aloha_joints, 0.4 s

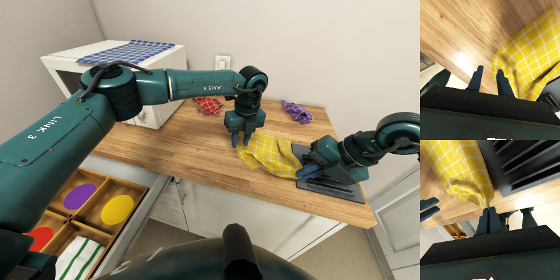R joints 87 71 -89 124 -86 64 -104, 402 -206 224, 17 40 -90, -38 -82 -43, 3. L joints 96 3 -97 69 -83 86 -91, 506 -34 225, 1 1 -100, 40 -91 -1, 30. Torso joints 410. Base. Head 8 42. Camera 112 12 585, 73 10 -67, 14 -99 0
[1.670, 0.056, -1.697, 1.199, -1.443, 1.502, -1.593, 0.28, 1.510, 1.240, -1.550, 2.162, -1.493, 1.118, -1.814, 0.03, 0.410, 0.000, 0.000, 0.000, 0.141, 0.735]

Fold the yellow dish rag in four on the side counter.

[1.636, -0.035, -1.712, 1.165, -1.459, 1.468, -1.438, 0.27, 1.435, 1.356, -1.533, 2.180, -1.402, 0.928, -1.998, 0.05, 0.410, 0.000, 0.000, 0.000, 0.144, 0.733]
